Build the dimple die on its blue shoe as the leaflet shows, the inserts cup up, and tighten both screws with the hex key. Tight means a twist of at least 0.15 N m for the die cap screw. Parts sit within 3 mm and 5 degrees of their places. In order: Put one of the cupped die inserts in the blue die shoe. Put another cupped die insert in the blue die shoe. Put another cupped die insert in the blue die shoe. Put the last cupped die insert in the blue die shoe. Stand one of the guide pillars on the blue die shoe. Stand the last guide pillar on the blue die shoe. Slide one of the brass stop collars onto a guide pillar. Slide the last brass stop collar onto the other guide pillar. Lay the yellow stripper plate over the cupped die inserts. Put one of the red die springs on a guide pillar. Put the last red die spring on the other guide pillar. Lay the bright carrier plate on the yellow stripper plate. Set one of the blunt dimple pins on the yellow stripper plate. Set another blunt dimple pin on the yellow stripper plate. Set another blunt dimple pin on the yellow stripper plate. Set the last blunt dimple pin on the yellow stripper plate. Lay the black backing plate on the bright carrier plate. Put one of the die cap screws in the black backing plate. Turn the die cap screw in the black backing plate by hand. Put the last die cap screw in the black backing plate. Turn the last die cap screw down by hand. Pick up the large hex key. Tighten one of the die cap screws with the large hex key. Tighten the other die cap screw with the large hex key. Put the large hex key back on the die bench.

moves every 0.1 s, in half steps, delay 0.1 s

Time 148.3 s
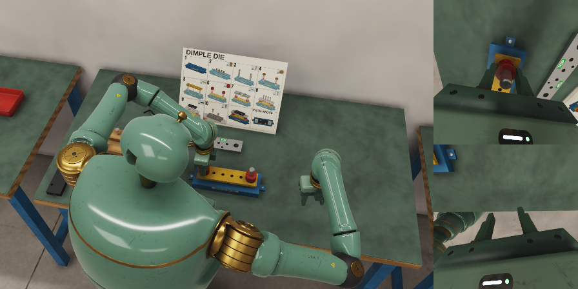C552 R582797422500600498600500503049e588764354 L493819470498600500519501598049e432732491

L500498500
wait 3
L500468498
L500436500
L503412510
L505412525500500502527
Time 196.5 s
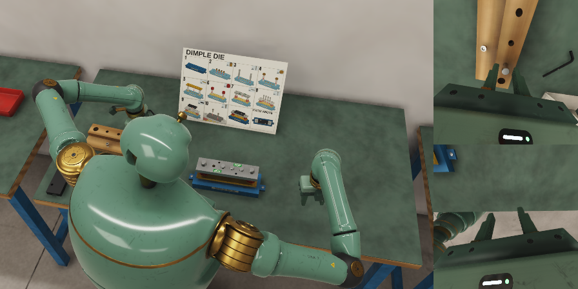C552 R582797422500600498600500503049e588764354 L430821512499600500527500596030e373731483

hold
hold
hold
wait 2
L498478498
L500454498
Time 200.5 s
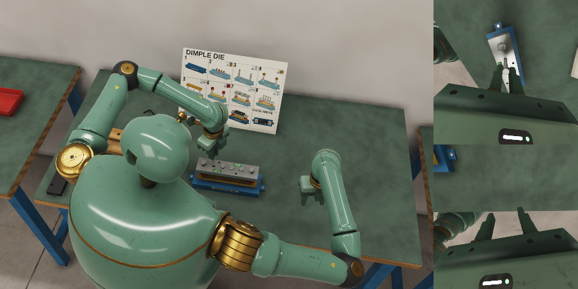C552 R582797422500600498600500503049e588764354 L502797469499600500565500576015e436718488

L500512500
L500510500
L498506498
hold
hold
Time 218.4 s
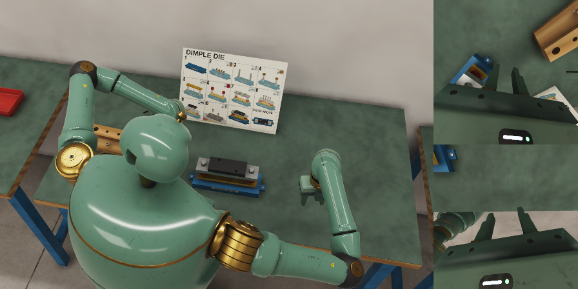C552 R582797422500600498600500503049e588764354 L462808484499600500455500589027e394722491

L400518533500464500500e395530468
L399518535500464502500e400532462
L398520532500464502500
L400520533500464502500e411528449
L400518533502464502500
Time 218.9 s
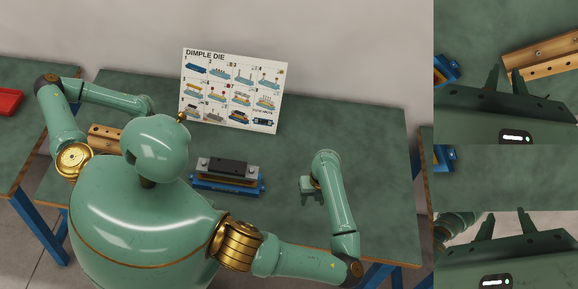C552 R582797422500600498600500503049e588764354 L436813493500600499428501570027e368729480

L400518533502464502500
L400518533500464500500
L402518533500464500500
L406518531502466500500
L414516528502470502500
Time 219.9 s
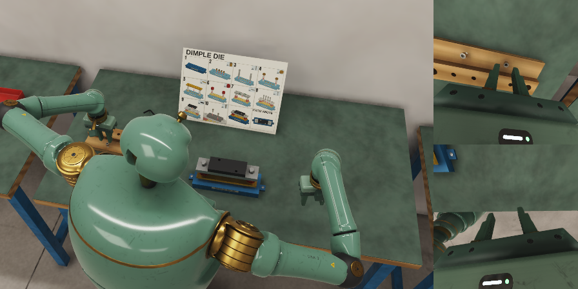C552 R582797422500600498600500503049e588764354 L396821507500600499404500528027e349734463

hold
hold
hold
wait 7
L500518500
L500536500
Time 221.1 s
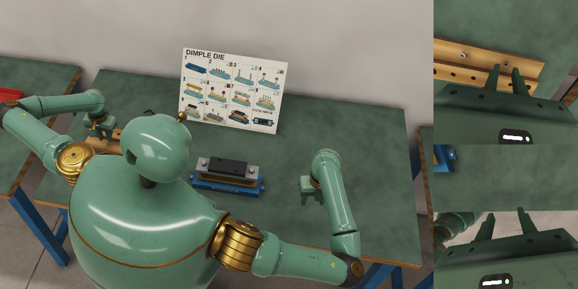C552 R582797422501600498600500503049e588764354 L397821507500600499404500528027e350734463

L500538500
L498528500
L498516500502498500500
hold
hold
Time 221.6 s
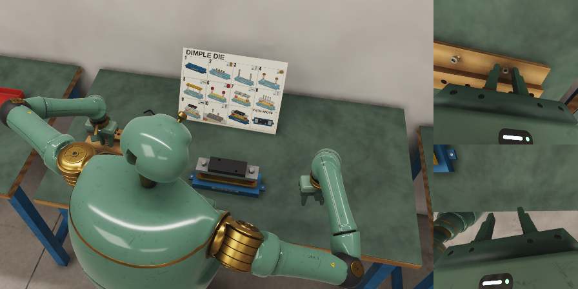C552 R582797422501600498600500503049e588764354 L397829507499600500404499527027e352735466

L500498498500500500473
hold
hold
hold
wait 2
L500474500
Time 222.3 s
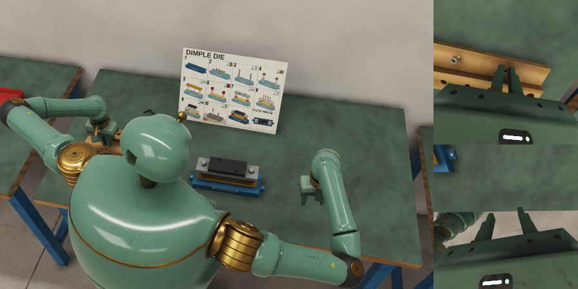C552 R582797422500600498600500503049e588764354 L397829507499600500404499527011e352735466

L506448499
L529436489
L557436478
L580452469
L597468465498498500500
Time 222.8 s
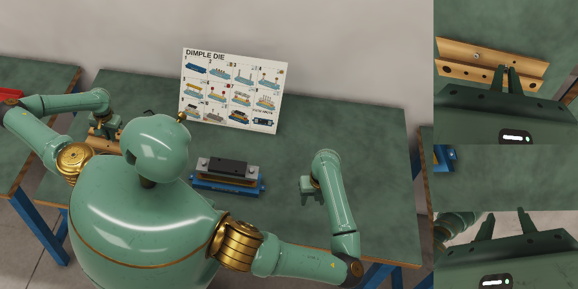C552 R582797422501600498600500503049e588764354 L407815503499600500404499527012e351733465

L603478462
L603478462500498500500
L603478460500498498500e564486556
L603476460e576480557
L603476462500498498500
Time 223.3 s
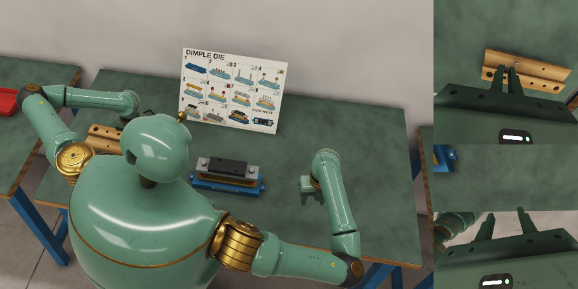C552 R582797422501600498600499503049e588764354 L437808492499600500403499525011e367729480

L603478462500498500500
L603478462498498500500
L603476462
L603476462500498498500
L603478462500498498500
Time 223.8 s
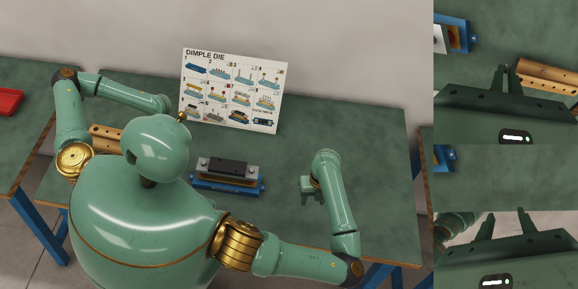C552 R582797422501600498600499503049e588764354 L461803483499600500403499523011e393724491

L603476464500498498500
L603476462500498498500
L603476462500498498500
L603478462
L603478462500498498500
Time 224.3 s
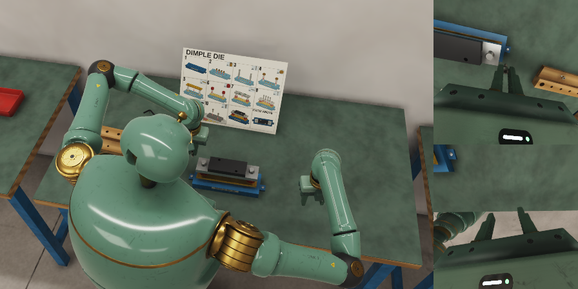C552 R582797422501600498600499503049e588764354 L488797472499600500402499521011e423719492

L603476462
L603476464500498498500
L603480464
L596492467500498498500
L582508471
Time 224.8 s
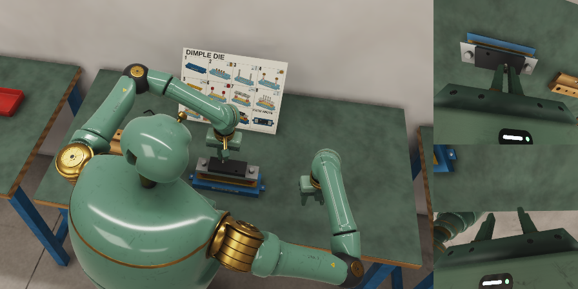C552 R582797422501600498600499503049e588764354 L515793462499600500402499519011e449718483

L550526484
L521536494
L502526500
L498510502
hold
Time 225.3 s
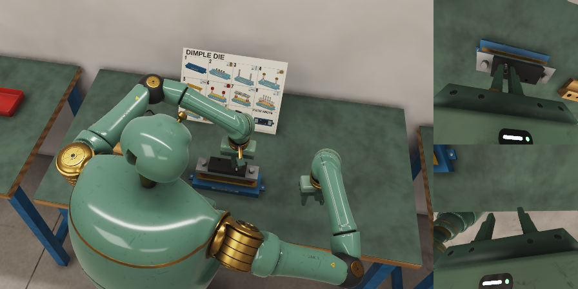C552 R582797422501600498600500503049e588764354 L522799459500600500402500519011e455722479

hold
L498500502500468500500
L498498500500436500500
L500498498500422500500
L500498500500428500500
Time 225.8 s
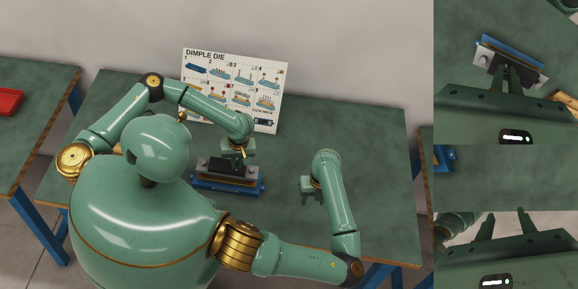C552 R582797422500600498600500503049e588764354 L522799459499600500403499476011e456719478

L500498500500454500500
L500498500
L498500500500498500500
hold
hold
hold
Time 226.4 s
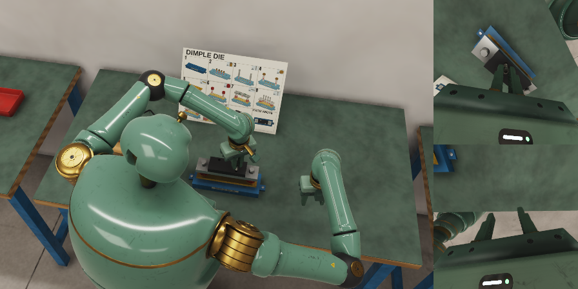C552 R582797422500600498600500503049e588764354 L522799460499600500407499463011e457717478

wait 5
L498506500
L498512500
L500514500
L500512500
L500510500
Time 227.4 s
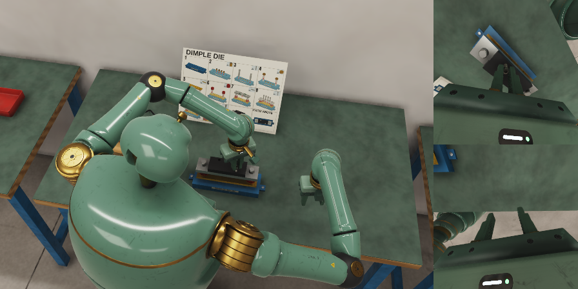C552 R582797422500600498600500503049e588764354 L522802460499600500407499463011e457719478

L498508498
L498506498
hold
hold
hold
L500504500
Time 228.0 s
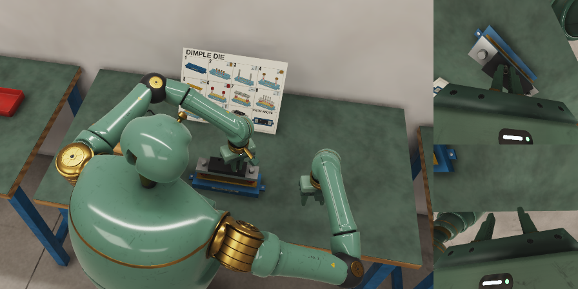C552 R582797422500600498600500503049e588764354 L522803460499600500407499463011e457720478

L500508500
L500512500
L500512502
hold
hold
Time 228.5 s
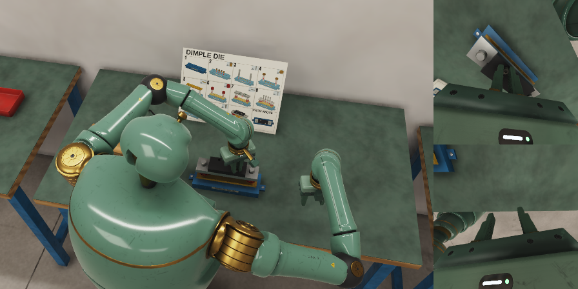C552 R582797422501600498600500503049e588764354 L522805460499600500407499463011e458721478

hold
L500502500500544500500
L500502500500588500500
L500502500498608500500
L500504500498610500500
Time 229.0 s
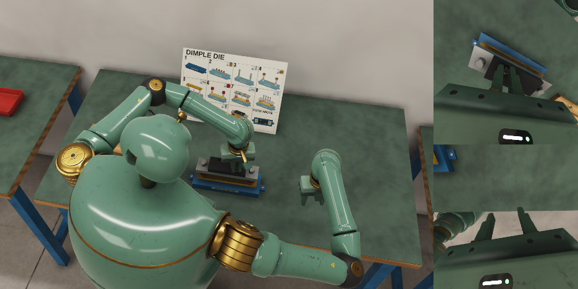C552 R582797422500600498600500503049e588764354 L522805460499600500401499512011e456726479

L500504500500610500500
L500504500500610500500
L500504500500610500500
L500504500500610500500
L500504500500610500500
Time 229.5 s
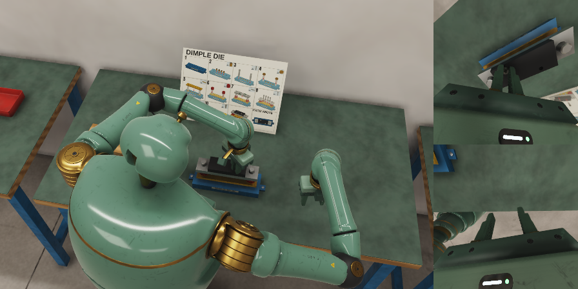C552 R582797422500600498600500503049e588764354 L522805460499600500457500590011e454734481

L500504500500610500500
L500504500500612500500
L500504500500612500500
L498504500500610500500
L498504500500610500500
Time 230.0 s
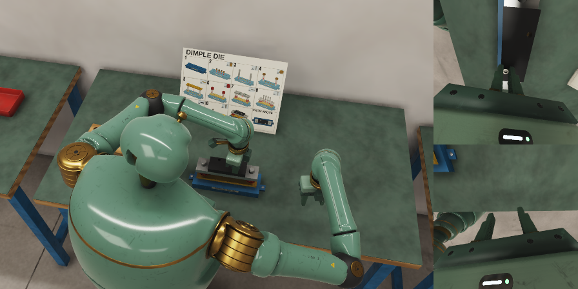C552 R582797422500600498600500503049e588764354 L522805460499600500553500585011e453741481

L498504500500610500500
L498504500500610500500
L498504500498612500500
L498504500500612500500
L498504500500610500500
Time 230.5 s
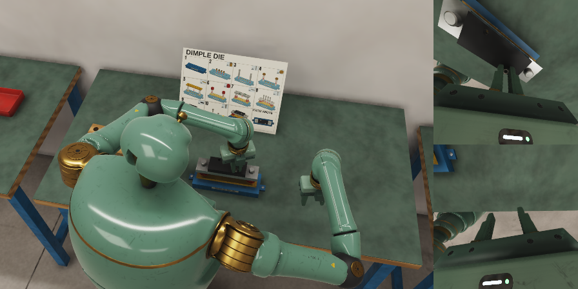C552 R582797422500600498600500503049e588764354 L522805460500600500600500501011e452748480

L498504500500610502500e499532490
L496504500500610502500
L496504500500612500500
L496504500500612500500
L496504500500612500500
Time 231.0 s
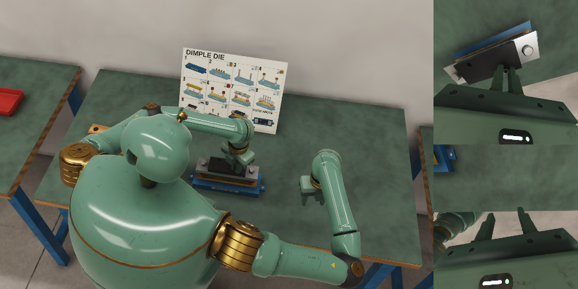C552 R582797422500600498600500503049e588764354 L522805460500600500546500411011e452755478

L496504500500610500500
L496504500500610502500
L496504500500610502500
L496504502500604502500e500530486
L496504502500566500500
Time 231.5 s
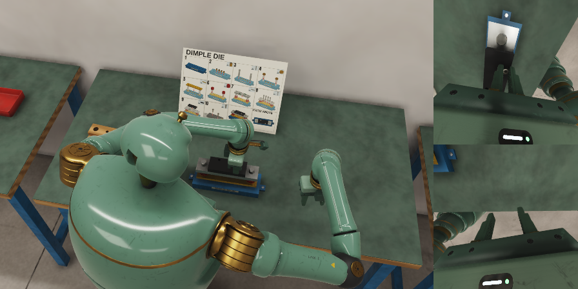C552 R582797422500600498600500503049e588764354 L522805460500600500461500408012e452761475

L496504502500526500510
L496504502500506502508
hold
hold
L500498498500496500500
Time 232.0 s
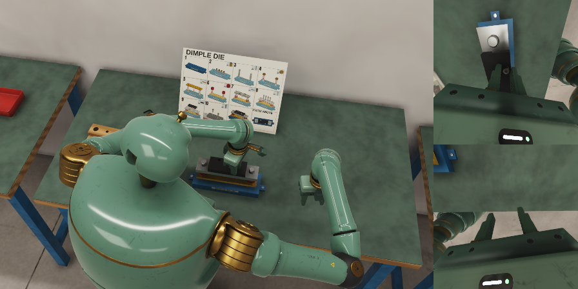C552 R582797422500600498600500503049e588764354 L522806460499600500450499413020e452762474

L500500498500484500500
L498500500500466500500
L498500500500436500500
L500498500500408500500
L500498500500396500500
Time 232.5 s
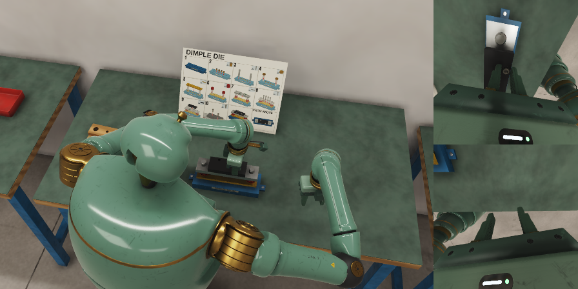C552 R582797422500600498600500503049e588764354 L522806460499600500493499400020e452759476

L500498500502392500500
L498500500502392500500
L498498500500392498500
L500498500500394498500e499484506
L500498498500394500500
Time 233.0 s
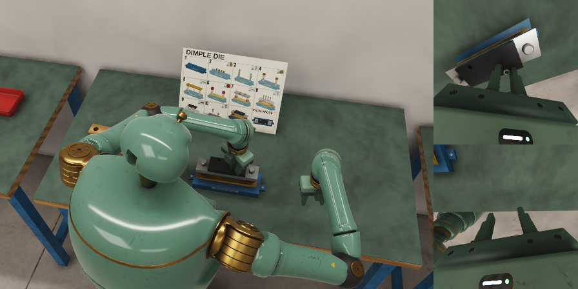C552 R582797422500600498600500503049e588764354 L522806460500600500579500439020e451753479

L500500498500394500500
L500498500500394500500
L500498500500392500500
L498498500500392500500
L498498498500394500500
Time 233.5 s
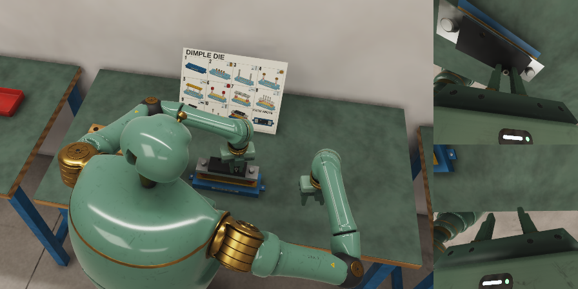C552 R582797422500600498600500503049e588764354 L522806460500600500591500540020e452747480

L500498498500394500500
L500500498500394500500
L500498500500392500500
L500498500500392500500
L500498500500394500500
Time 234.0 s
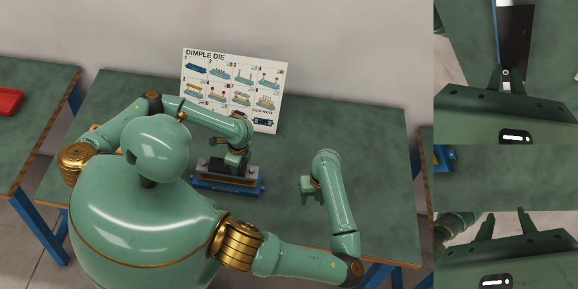C552 R582797422500600498600500503049e588764354 L522806460500600500517500598020e453740481

L500498498500394500500
L500498498498394500500
L498500500500392500500
L498498500500392500500
L500498500500394500500
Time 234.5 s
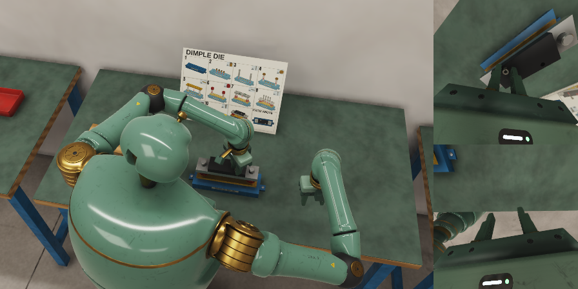C552 R582797422500600498600500503049e588764354 L522806460499600500428499569020e455732480

L500498500500394500500
L500498498500394500500
L500498498500400498500
L498498500500436498500
L498500500500476500500
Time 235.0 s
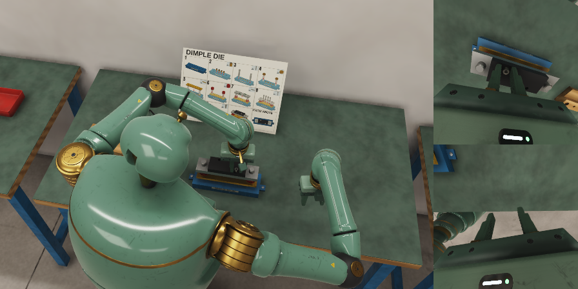C552 R582797422500600498600500503049e588764354 L522806460500600500400500499020e456725479

hold
hold
L500498498
L500498498500502500490
hold
hold
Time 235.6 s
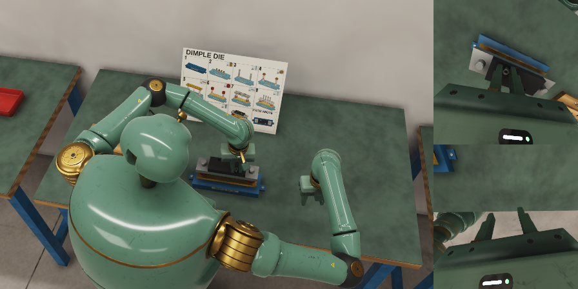C552 R582797422500600498600500503049e588764354 L522806460499600500400499500012e457725479

hold
hold
L500500500500500500497
L500500500500500500505
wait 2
L500500500500544500500
L498500500500588500500
L498500500498608500500
L498500500498610500500
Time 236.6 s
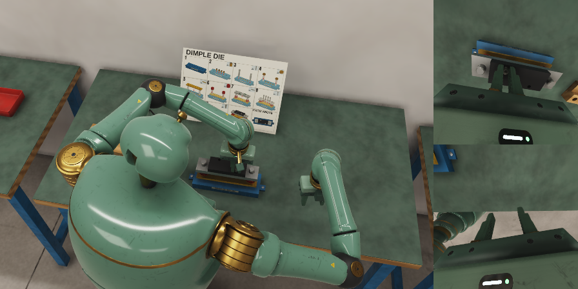C552 R582797422500600498600500503049e588764354 L522806460499600500408499539012e455729480

L498500500500610500500
L500500500500610500500
L498500500500610500500
L498500500500610500500
L498500500500610500500
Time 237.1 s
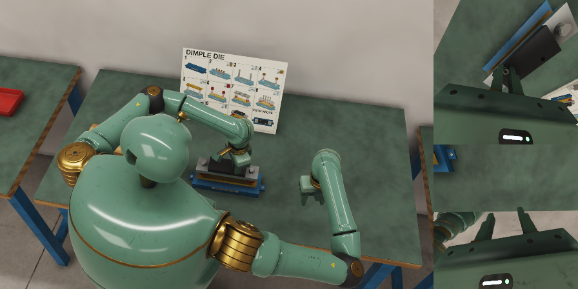C552 R582797422500600498600500503049e588764354 L522806460499600500485500599012e454737481

L498500500500610500500
L498500500500610500500
L498500500500608500500
L498500500500608500500
L498500500500610500500
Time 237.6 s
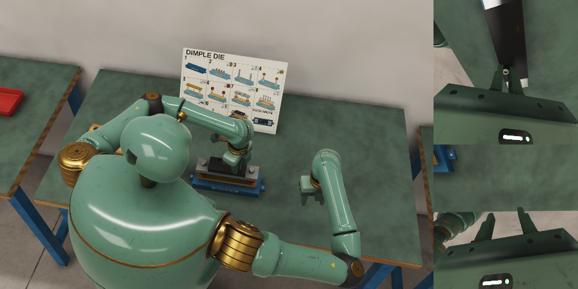C552 R582797422500600498600500503049e588764354 L522806460499600500581500558012e452744480

L498500500500610500500e496534496
L498500500500610500500
L498500500500610500500
L498500500500610500500
L496500500500610500500
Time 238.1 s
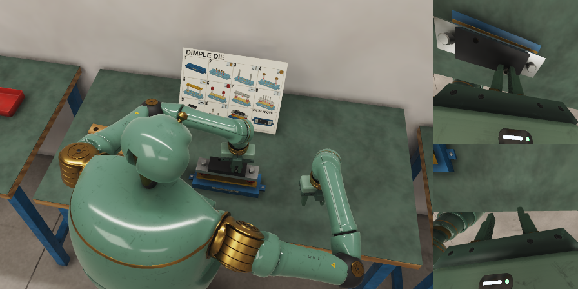C552 R582797422500600498600500503049e588764354 L522806460500600500593500462012e452752479

L496500500500610500500
L496500500500610502500
L496500500500610502500
L496500500500610500500
L496500500498610500500
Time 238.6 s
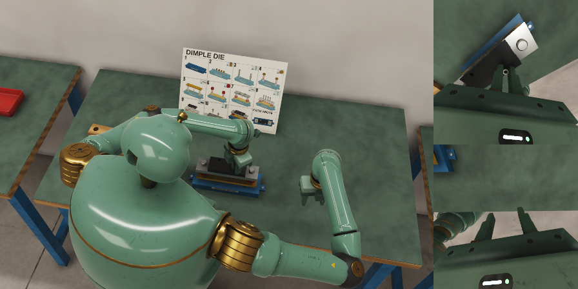C552 R582797422500600498600500503049e588764354 L522806460500600500527500404012e452757477

L496500500500610502500e500528486
L496502502500602502500
L496502502500566500500
L496500502500524500510
L496500502500504500508
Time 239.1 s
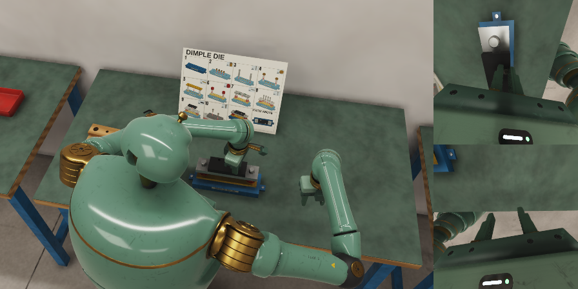C552 R582797422500600498600500503049e588764354 L522806460500600500451500413017e452762475

L498500498500498500500
L500500496500484500500
L500500498500464500500
L500500500500434500500
L500500500500408500500
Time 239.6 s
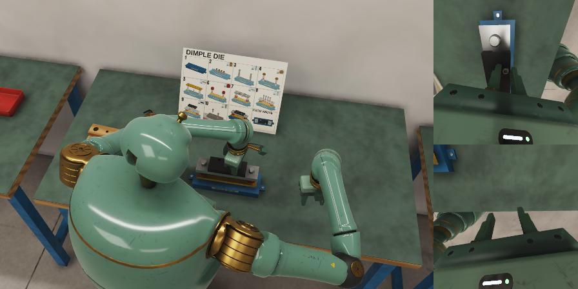C552 R582797422500600498600500503049e588764354 L522806460500600500467500406020e451761475

L500498500500396500500
L498498500500394500500
L498498500500394500500
L500500498500392500500
L500498498500392500500e504482504
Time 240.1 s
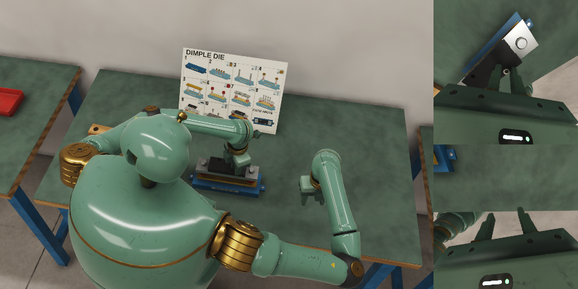C552 R582797422500600498600500503049e588764354 L522806460500600500557500418020e452754478

L500498498500394500500
L500498500500394500500
L500498500500392500500
L500498500500392500500
L498500500500394500500
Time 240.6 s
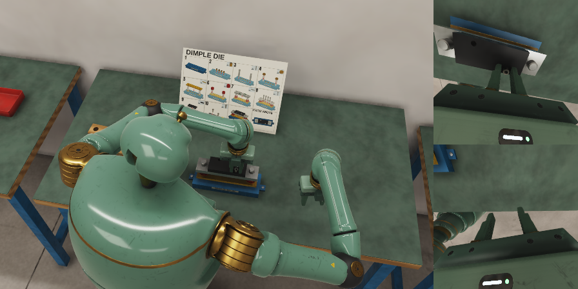C552 R582797422500600498600500503049e588764354 L522806460500600500599500512020e452748480

L498498500500394500500
L500498498500394500500
L500498498500392500500
L500498500500392500500
L500498500500394500500
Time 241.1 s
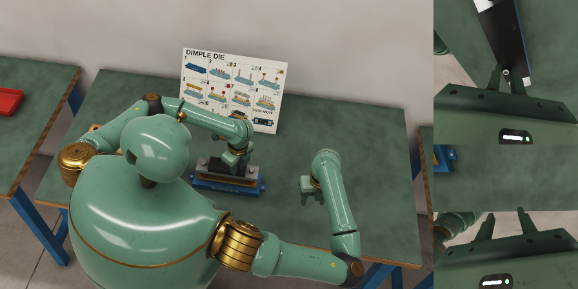C552 R582797422500600498600500503049e588764354 L522806460500600500545500589020e453741481

L500498498500394500500
L500498498500394500500
L498498500498394500500
L498500500500394500500
L500498500500392500500
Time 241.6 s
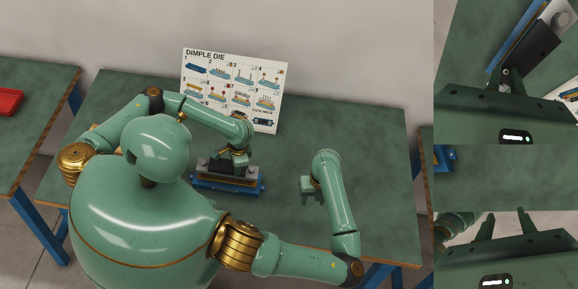C552 R582797422500600498600500503049e588764354 L522806460499600500460500592020e454734481

L500498498500392500500
L500498498500394500500
L498498498500394500500
L500498500500400500500e502478496
L500498500500436500500
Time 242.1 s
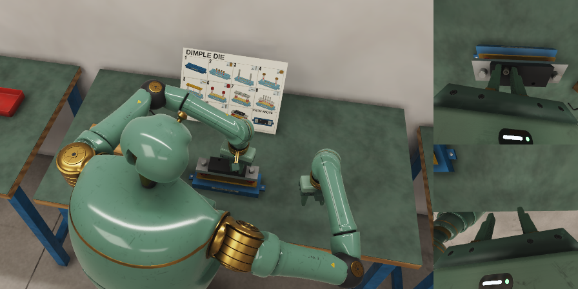C552 R582797422500600498600500503049e588764354 L522806460499600500402499518020e456727479

hold
hold
hold
L498500500500500498489
hold
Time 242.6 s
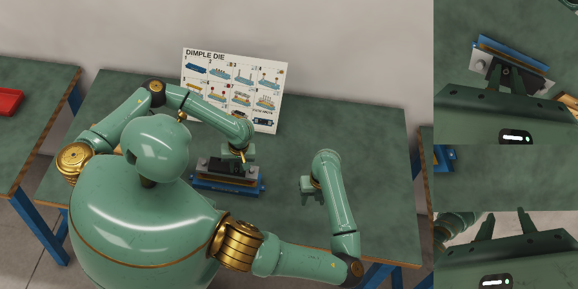C552 R582797422500600498600500503049e588764354 L522806460499600500400499499012e456726479

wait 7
L498500500
hold
hold
L498500500500544500500
L498500500500590500500
L498500500500610500500
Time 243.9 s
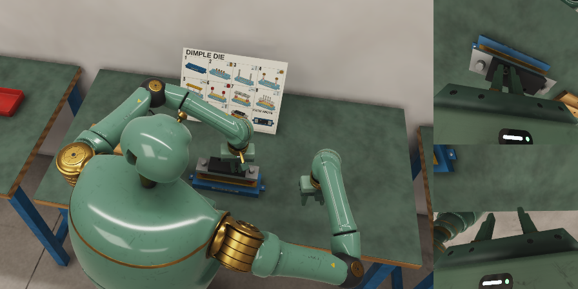C552 R582797422500600498600500503049e588764354 L522806460500600500402500520012e455729480

L498500500500610500500
L498500500500610502500
L498500500500610500500
L498502500500610500500
L498502500500610500500
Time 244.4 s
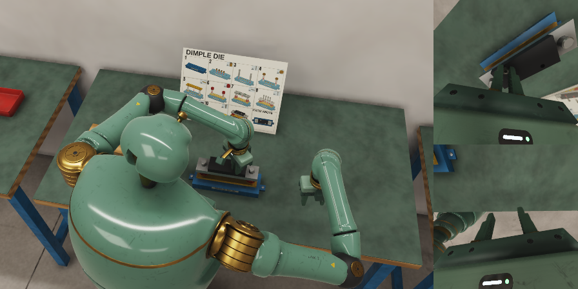C552 R582797422500600498600500503049e588764354 L522806460500600499475500597012e453737481

L498502500500610500500
L498502500500610500500
L496502500500610500500
L496502500500610500500
L496502500500610500500
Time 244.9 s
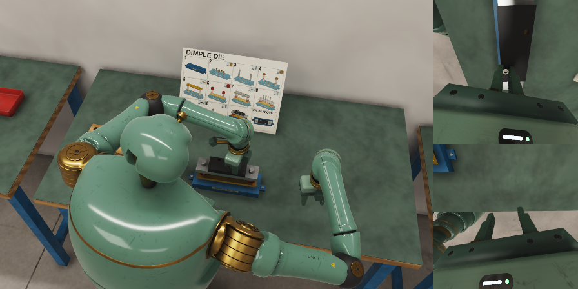C552 R582797422500600498600500503049e588764354 L522806460500600499561501579012e452744481

L496502500500610500500
L496502500500610500500
L496502500500610500500
L496502500500610500500
L496502500500610500500
